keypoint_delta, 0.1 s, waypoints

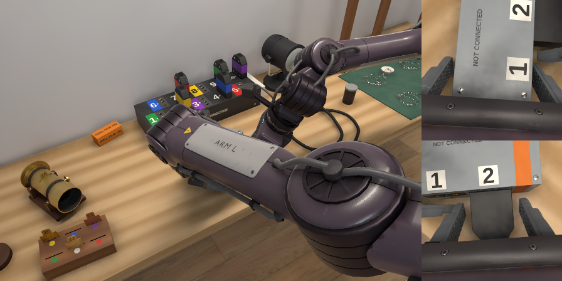R 58 555 569, -47 87 17, 33 0 94, 71. L -22 575 533, 19 82 54, 94 -1 -33, 100. Camera 600, -3 67 74, 100 5 0

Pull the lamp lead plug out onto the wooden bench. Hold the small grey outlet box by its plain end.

R500500500501499499499499499 L500500499500500503499499501
